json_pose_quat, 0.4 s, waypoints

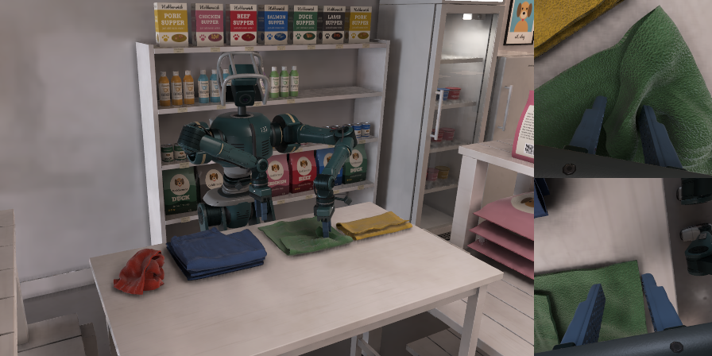R 347 -58 961, 13 1 -99, -99 0 -13, 40. L 534 134 924, 6 8 -99, 71 -70 -1, 35. Base. Camera 1919 -830 1723, -84 43 -33, 45 89 1
{"right": {"position": [0.347, -0.058, 0.961], "rotation": [0.048, -0.707, 0.704, -0.043], "gripper": 0.040}, "left": {"position": [0.534, 0.134, 0.924], "rotation": [0.023, -0.922, -0.385, -0.044], "gripper": 0.035}, "base": [0.000, 0.000, 0.000]}

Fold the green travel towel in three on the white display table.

{"left": {"position": [0.519, 0.149, 0.924], "rotation": [-0.005, -0.921, -0.386, -0.041], "gripper": 0.065}}
